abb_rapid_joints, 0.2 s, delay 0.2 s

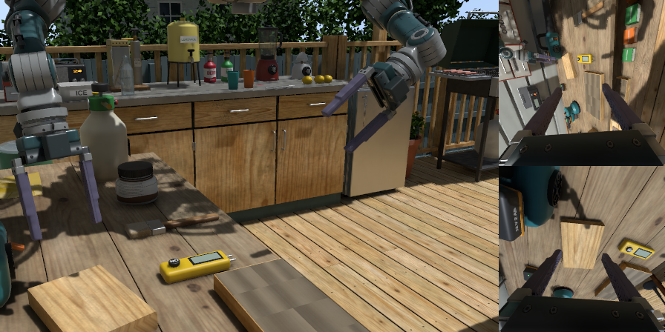R joints -7 48 -12 76 57 -50 -21, 278 -385 131, 26 8 -96, -26 97 1, 80. L joints 27 39 -47 75 103 -63 2, 318 88 241, -3 -79 -61, -1 61 -79, 80. Torso joints 904. Camera 1005 -446 431, -85 43 -29, 45 89 1
T_ROB_R: MoveAbsJ [-7.0,48.1,-11.9,76.3,57.1,-50.2,-21.2], vmax, fine, tool0;
T_ROB_R: g_MoveTo 80.0;
T_ROB_L: MoveAbsJ [27.4,38.9,-47.1,75.1,103.4,-63.5,2.3], vmax, fine, tool0;
T_ROB_L: g_MoveTo 80.0;
Set_torso [904.3];

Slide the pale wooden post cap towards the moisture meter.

T_ROB_R: MoveAbsJ [-7.6,48.4,-11.3,77.5,56.8,-50.8,-20.5], vmax, fine, tool0;
T_ROB_L: MoveAbsJ [27.3,39.5,-46.9,76.3,103.2,-63.5,3.2], vmax, fine, tool0;
Set_torso [860.6];
